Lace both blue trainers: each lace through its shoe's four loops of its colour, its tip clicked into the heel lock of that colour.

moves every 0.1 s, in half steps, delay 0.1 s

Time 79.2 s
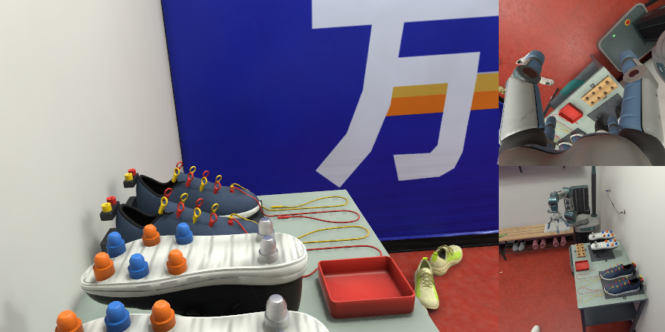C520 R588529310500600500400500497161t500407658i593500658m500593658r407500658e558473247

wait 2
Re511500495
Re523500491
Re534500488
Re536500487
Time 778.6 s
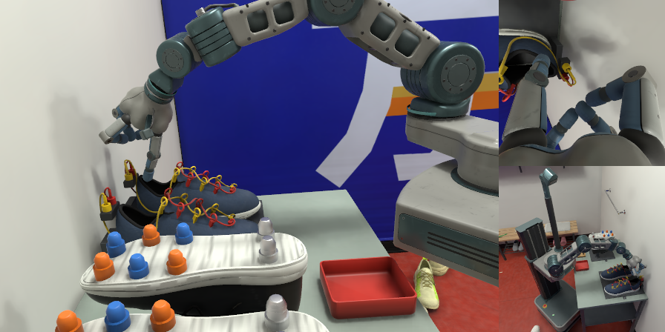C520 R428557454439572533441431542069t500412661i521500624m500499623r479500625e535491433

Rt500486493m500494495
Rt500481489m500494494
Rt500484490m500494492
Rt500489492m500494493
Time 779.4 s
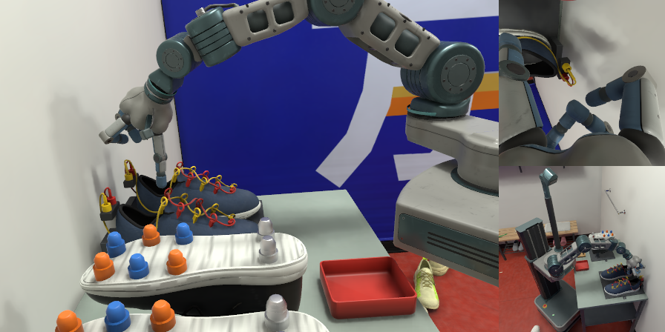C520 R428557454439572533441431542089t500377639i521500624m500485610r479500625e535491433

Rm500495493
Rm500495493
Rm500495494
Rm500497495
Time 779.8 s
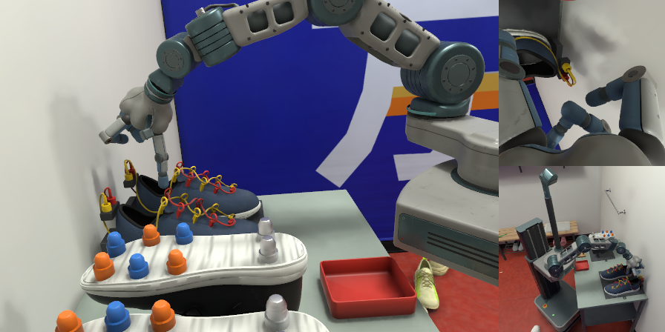C520 R428557454439572533441431542085t500375636i521500624m500479602r479500625e535491433

Ri495500502r505500502
hold
Ri495500502r505500502
Ri495500502r505500502
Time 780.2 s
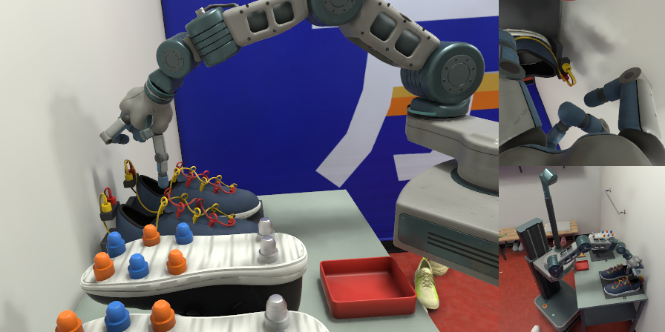C520 R428557454439572533441431542083t500375636i517500626m500477598r483500626e535491433

Ri495500502r505500502
Ri495500501r505500501
Ri494500500r506500500
Ri494500499r506500498
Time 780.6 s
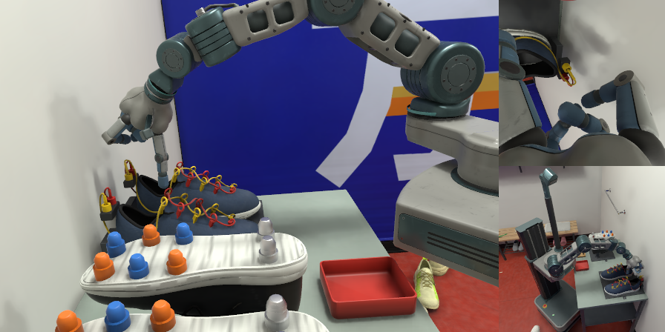C520 R428557454439572533441431542083t500375636i511500628m500477598r488500628e535491433

Ri493500498r507500498
Ri493500497r507500497
Ri493500496r507500496
Ri493500495r507500495
Ri493500494r507500494
R500502500i492500494
R496510501r508500494
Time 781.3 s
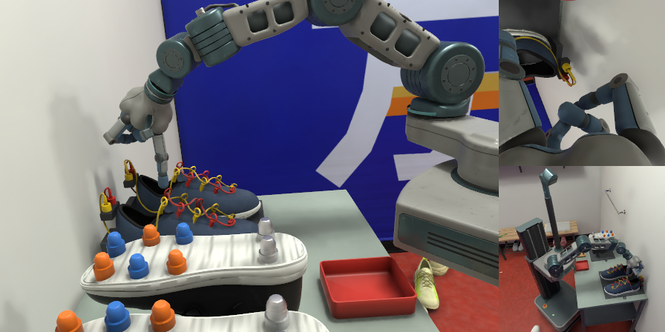C520 R428557454439572533441431542083t500375636i507500629m500477598r493500629e535491433

R492518501
R488528502i492500493
R486532502
R486536502
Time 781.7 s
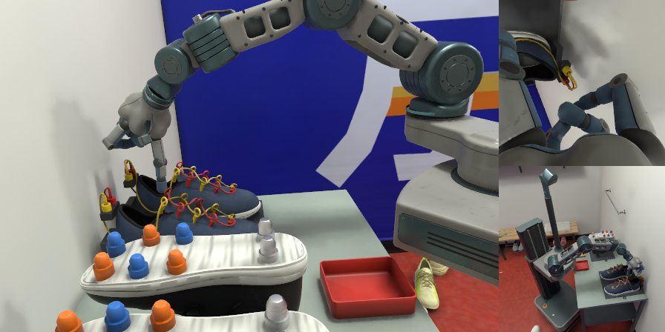C520 R426561454439572533441431542083t500375636i506500629m500477598r493500629e533493433

R486534502
R490528501
R496520501
R500514502
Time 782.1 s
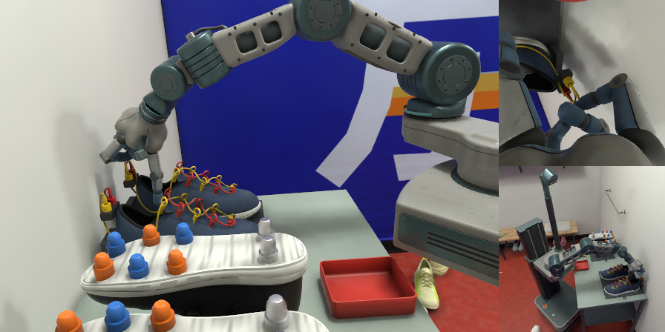C520 R423568454439572533441431542083t500375636i506500629m500477598r493500629e529497433

R500510500
R500510500
R500510500
R500510500
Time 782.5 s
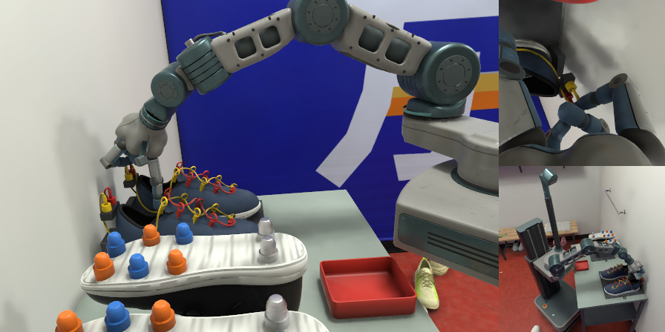C520 R423571454439572533441431542083t500375636i506500629m500477598r493500629e529498433

R498508500
R498510500
R498510500
R498508500
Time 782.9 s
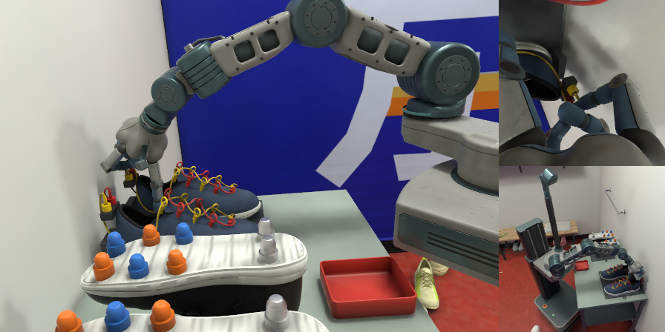C520 R423573454439572533441431542083t500375636i506500629m500477598r493500629e528499433

R500506500
R500504500
hold
R500500500
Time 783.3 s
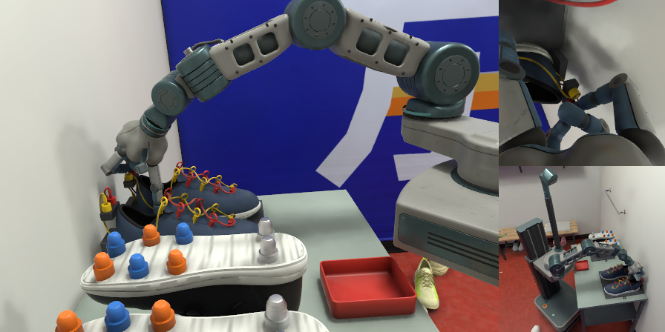C520 R422574454439572533441431542083t500375636i506500629m500477598r493500629e528500433

hold
hold
R500494500
R500486500
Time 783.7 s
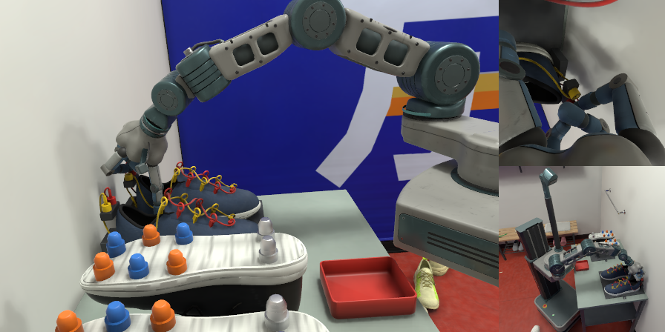C520 R422574454439572533441431542083t500375636i506500629m500477598r493500629e528500433

R502480498
R502476498
R502478498
R504482499
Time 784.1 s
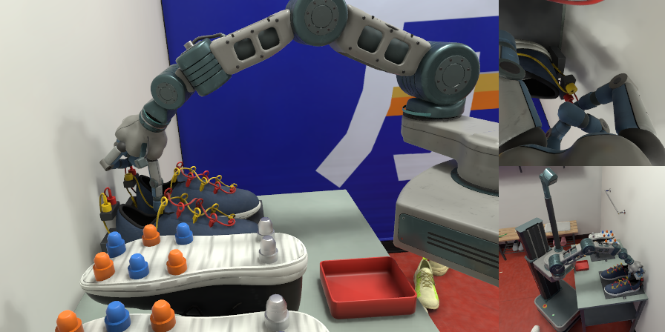C520 R423571454439572533441431542083t500375636i506500629m500477598r493500629e529498433

R502490498
hold
R500500500
hold
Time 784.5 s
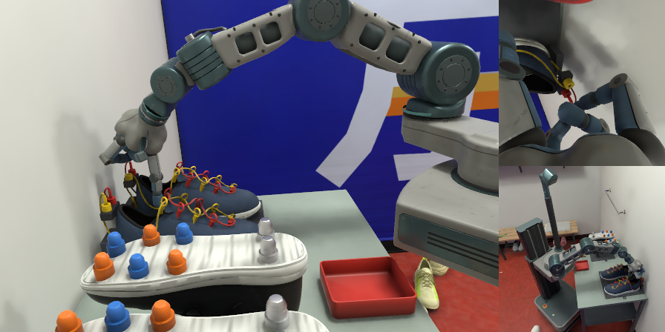C520 R423568454439572533441431542083t500375636i506500629m500477598r493500629e529497432

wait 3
R502492500
R504484499
R508470497500498498500
R511460493497496494500
